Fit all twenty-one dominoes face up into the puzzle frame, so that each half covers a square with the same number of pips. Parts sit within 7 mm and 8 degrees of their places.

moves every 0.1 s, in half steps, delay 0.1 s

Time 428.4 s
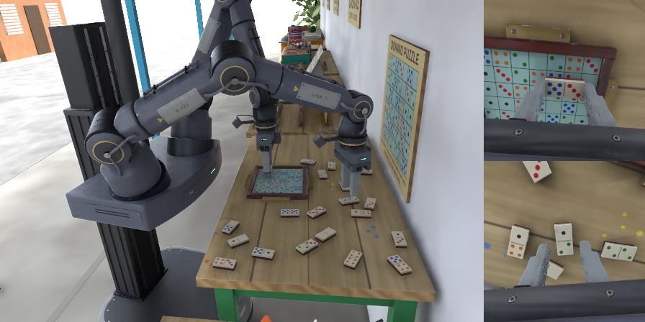C524 R564621456500600500480500598037e493532441 L512622502500600500516500599046e494494535

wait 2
L498498499
hold
R497500500
R499510502 L500502500
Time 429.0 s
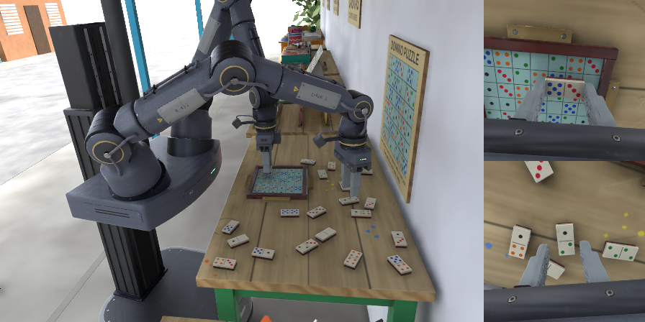C524 R564621456500600500480500598037e493531441 L512622502500600500516500599046e494494535

R497522503 L500506500
R499528502 L500512500
R497526500 L497518500
R497520500 L497516500
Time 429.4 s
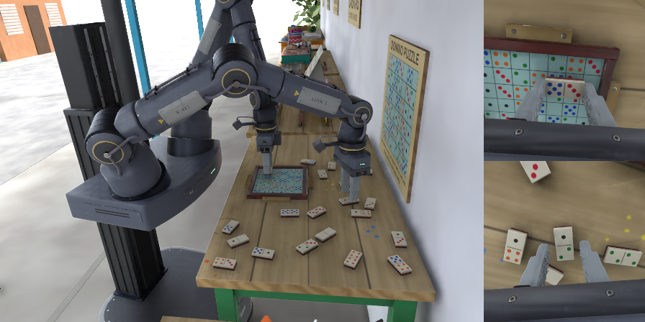C524 R564625456500600500480500598037e494534441 L512623502500600500516500599046e495495533

R497512500 L498510499
hold
R498500499
hold
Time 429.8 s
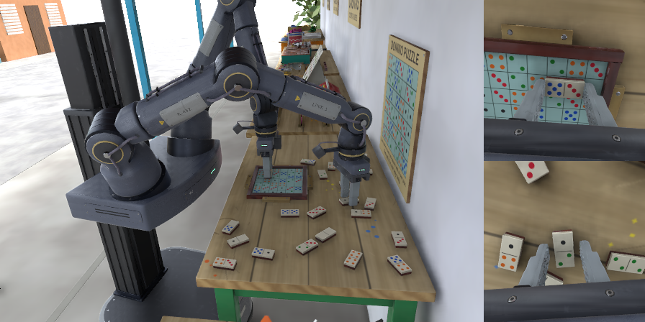C524 R564628456500600500480500598037e495535441 L512626502500600500516500599046e497496531

R498498499500500500463 L497500500500500500510
L497500500500500500507
R499498502
hold
hold
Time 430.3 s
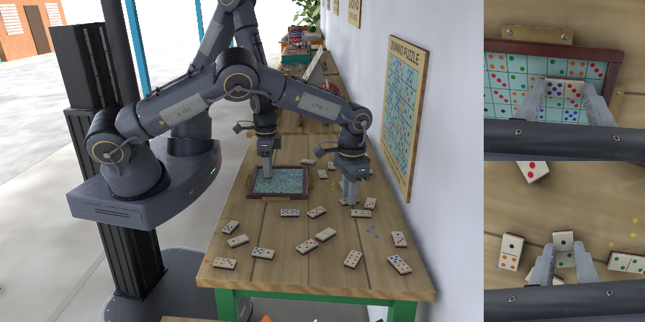C524 R564628456500600500480500598023e495535441 L512626502500600500516500599053e497496531

hold
R498492499 L500492500
R498480499 L500484500e496494517
R496468502 L504474501e491492527
R493462502500502500500 L515466504e488490534
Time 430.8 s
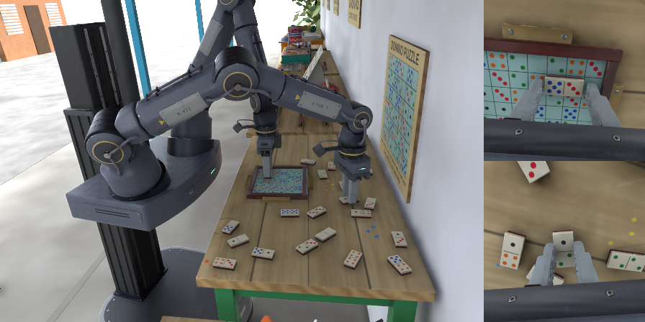C524 R564627456500600500480500598022e494534441 L512625502500600500516500599053e496496533

R489462504 L533468506500502500508e498496534
R485466506500504500500 L559480509
R478476508500506500500 L583492515501504498500
R471488510500506500500 L596498518
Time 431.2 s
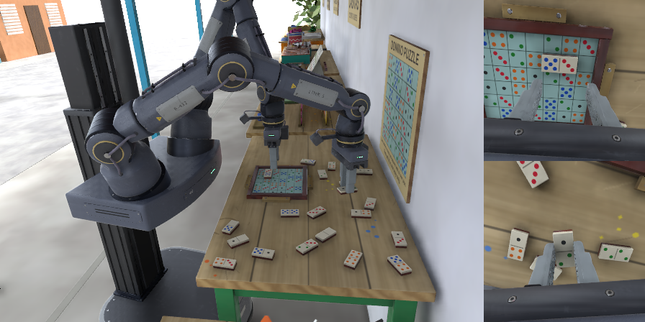C524 R562619457500600500482500598022e492529441 L520619503500600500517500598057e496495540

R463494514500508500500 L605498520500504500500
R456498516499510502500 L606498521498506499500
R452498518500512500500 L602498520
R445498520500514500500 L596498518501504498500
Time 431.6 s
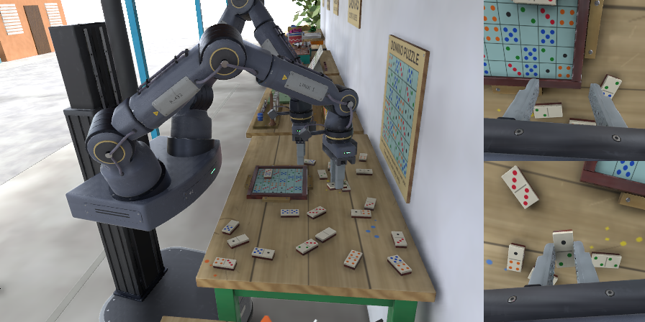C524 R555618460500600500487500599022e488522441 L542619507500600500521500598061e504501543

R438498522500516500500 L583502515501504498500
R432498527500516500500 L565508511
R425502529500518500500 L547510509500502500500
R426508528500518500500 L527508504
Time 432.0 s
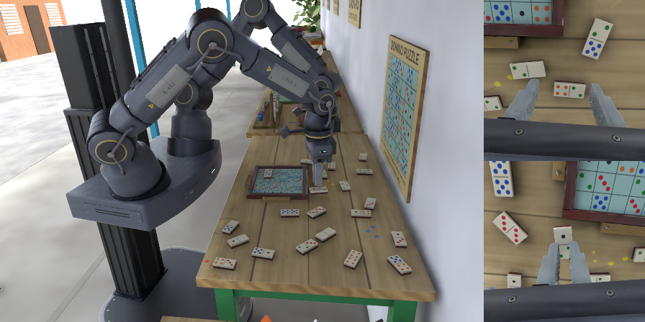C524 R542618465500600500499500600004e482513443 L560620511500600500523500597061e512508543

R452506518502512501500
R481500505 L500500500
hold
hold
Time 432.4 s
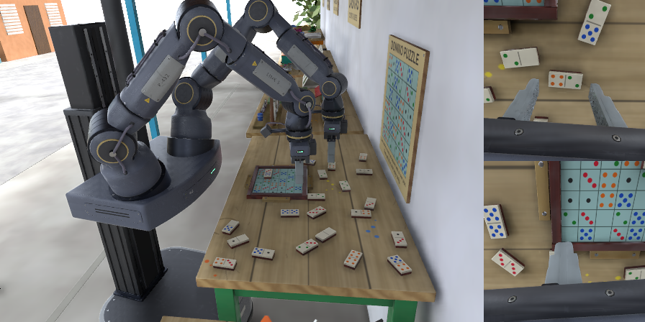C524 R532619469500600500508500600000e477509445 L564621511500600500524500597061e515510543

R510498498500500500540
R522496495500500500540
R535494492500500500540
R542494493500500500540
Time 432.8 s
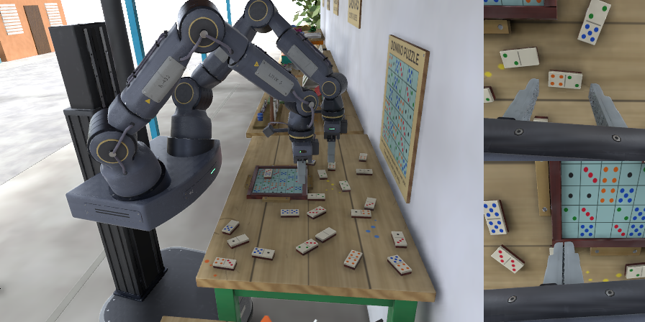C524 R535618469500600500508500600008e479510445 L564621512500600500524500597061e515510543

R536494493500500500539
R522496495
hold
R501498498
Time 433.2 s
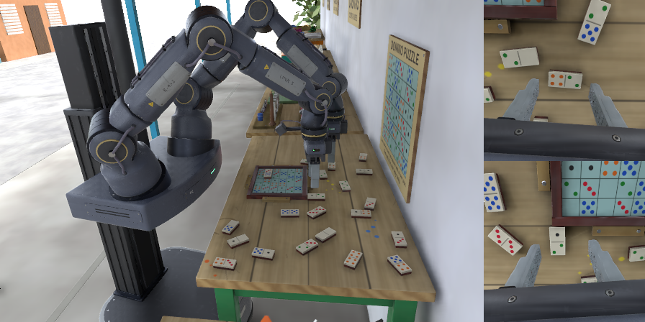C524 R542618467500600500508500600061e482514445 L564621512500600500524500597061e515510543

hold
hold
R499498494500504500476
R500498490500508500500
R502498488500510497500
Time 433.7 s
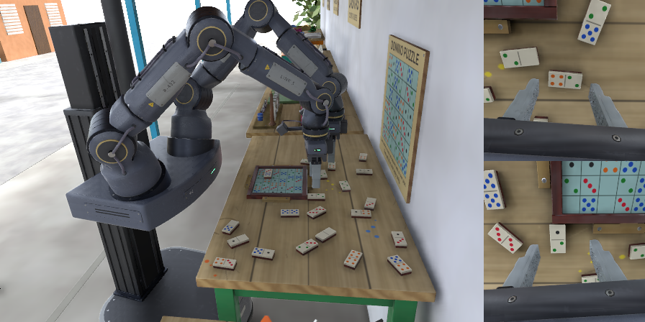C524 R543617467500600500509500600061e482514445 L564621512500600500524500597061e515510543

R502502488500510497500
R501516493500506500500
R498532496
R498540499
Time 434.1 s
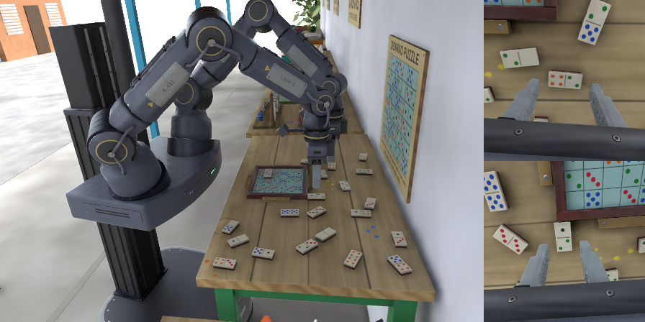C524 R543620465500600500515500599037e483515445 L564621512500600500524500597061e515510543

R498540499
R498530499
R498518499
hold
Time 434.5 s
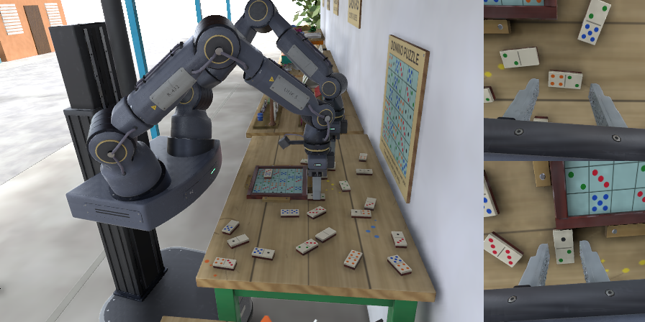C524 R543627465500600500515500599037e486519445 L564621512500600500524500597061e515510543

hold
R497498500500502500463
hold
hold
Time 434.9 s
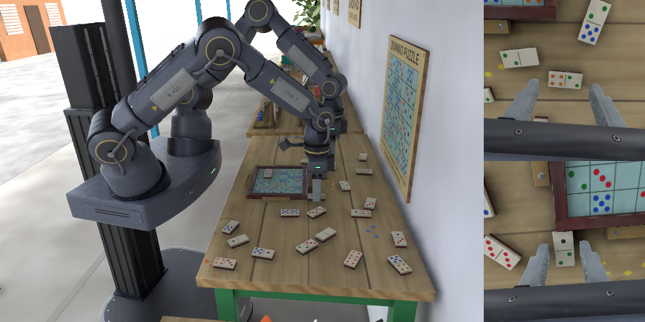C524 R543628465500600500516500599037e486519446 L564621512500600500524500597061e515510543

R498498499
hold
hold
R498496499
R498486499
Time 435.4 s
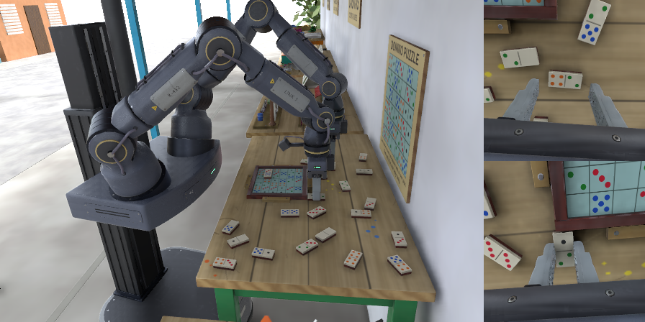C524 R543628465500600500516500599022e486519446 L564621512500600500524500597061e515510543

R497474500
R485464506
R470462512
R446468523
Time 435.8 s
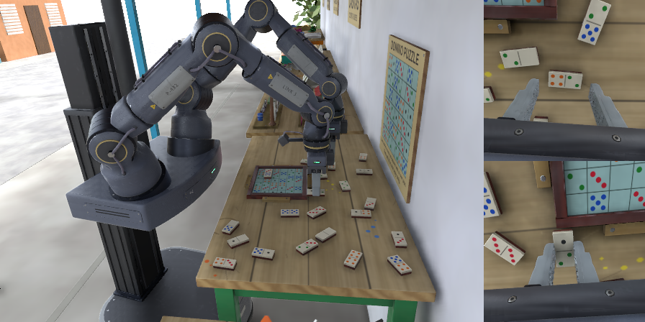C524 R541623465500600500516500599022e482514446 L564621512500600500524500597061e515510543

R425482529
R425498529
R437508524
R457510515
